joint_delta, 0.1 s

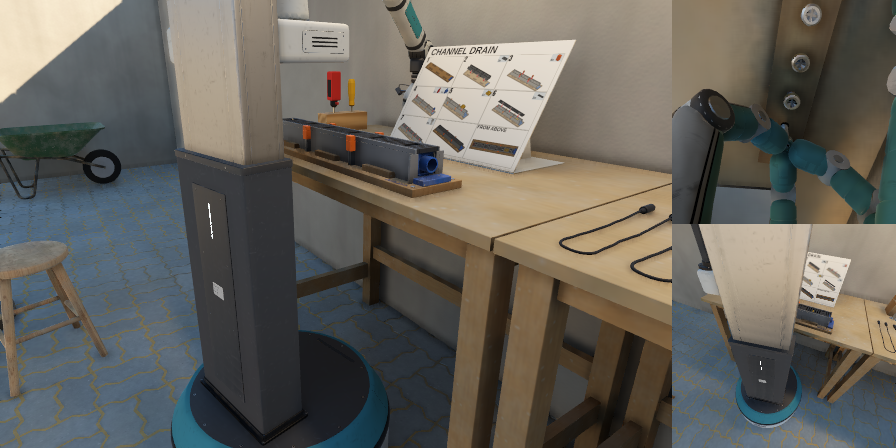R joints -10 72 56 0 52 69, 742 127 888, 0 0 -100, 52 -86 0, 5, tips 0 -10 132, 96 -31 142, 7 9 133, -7 8 132, -94 -31 143. Torso joints 823. Base. Camera -586 -859 1100, 64 69 -34, 73 -68 -1

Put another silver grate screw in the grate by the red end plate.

R500480511500509500495t500505497i496501502m496496497r505497497l504501502 B500500500
